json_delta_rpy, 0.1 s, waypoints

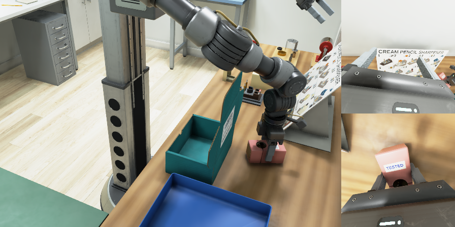R 553 -159 32, 0 0 -100, 46 -89 0, 58. L 604 317 371, 82 -14 -56, -18 -98 0, 110. Base. Camera 628 -1045 752, -37 73 -57, 89 46 2

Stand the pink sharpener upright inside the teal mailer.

{"right": {"position": {"x": 0.1, "y": -0.1, "z": -1.3}, "rotation": {"roll": -0.2, "pitch": -0.1, "yaw": 0.0}, "grip": 0.44}, "left": {"position": {"x": 0.7, "y": 0.8, "z": -0.3}, "rotation": {"roll": -0.1, "pitch": -0.2, "yaw": -0.3}}, "base": {"forward": -0.1, "left": 0.0, "turn_left": 0.0}}
